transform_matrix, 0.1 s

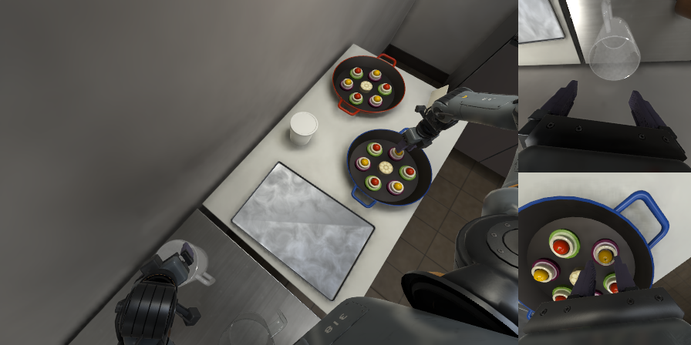R 228 -746 1073, 0 0 -100, -42 -91 0, 35. L 336 144 1291, 42 0 -91, 0 100 0, 94. Base. Head -35 69. Camera 206 -32 1894, 30 -21 -93, -57 -82 0
right matrix: 0.909 -0.416 0.001 0.228 -0.416 -0.909 -0.002 -0.746 0.002 0.002 -1.000 1.073; gripper: 0.035
left matrix: -0.908 -0.001 0.419 0.336 -0.001 1.000 -0.001 0.144 -0.419 -0.001 -0.908 1.291; gripper: 0.094
base: 0.000 0.000 0.000
head: -0.612 1.196

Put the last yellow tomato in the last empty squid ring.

right matrix: 0.910 -0.415 0.002 0.224 -0.415 -0.910 -0.002 -0.732 0.003 0.001 -1.000 1.117; gripper: 0.075
left matrix: -0.908 -0.001 0.419 0.335 -0.001 1.000 0.000 0.144 -0.419 0.000 -0.908 1.291
head: -0.610 1.196
